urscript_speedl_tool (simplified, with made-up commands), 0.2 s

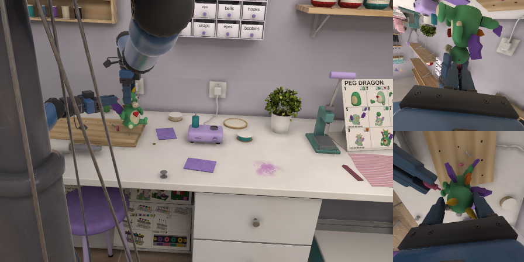R -253 445 1262, 0 100 0, 5 0 100, 66. L -312 438 1218, 77 3 64, -64 0 77, 10. Base. Camera 626, 1 42 91, 100 -4 0

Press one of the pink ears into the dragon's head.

right: speedl(in_tool([0.000, 0.000, 0.000, 0.00, 0.00, 0.00]), a=5)
right: rq_move(185)
left: speedl(in_tool([0.001, -0.001, 0.026, 0.01, -0.03, -0.02]), a=5)
left: rq_move(254)
set_base([0.000, 0.000, 0.00])
